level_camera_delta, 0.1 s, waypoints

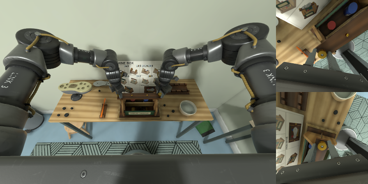R 157 571 406, 0 100 0, 50 -1 -87, 37. L -135 572 402, 0 100 0, 63 0 -78, 37. Base. Camera 1562, 0 80 60, 100 0 0

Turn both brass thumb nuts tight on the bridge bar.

R500501499500415500500 L500501499500425501500 B500500500
